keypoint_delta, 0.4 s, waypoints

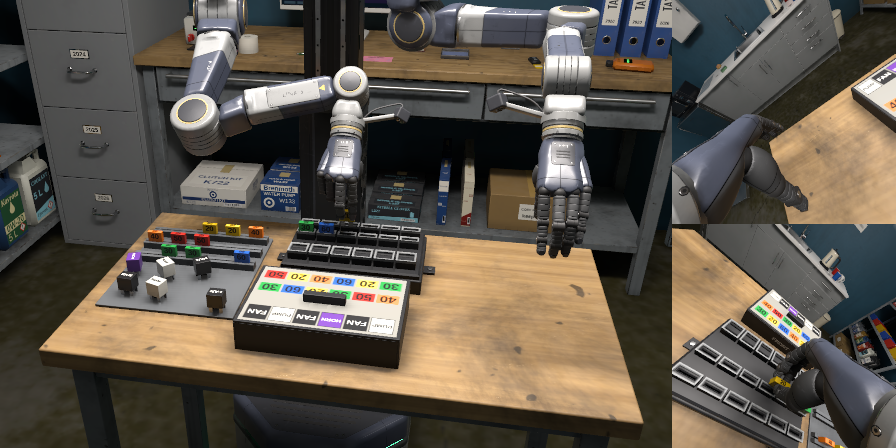R 24 581 1166, -1 100 -3, -17 -3 -98, 4, tips 15 36 124, 25 54 125, 5 55 125, -10 42 57, -22 41 51. L 319 495 935, -1 100 1, 17 0 99, 96, tips 15 12 123, 21 -106 124, 4 -106 125, -13 -107 122, -28 -104 102. Base. Camera 1566, 0 46 89, 100 0 0

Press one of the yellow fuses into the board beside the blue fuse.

R499513499500500496502500505t503521492i497489495m500489494r500500500l501499500 L499500500500500500500500500
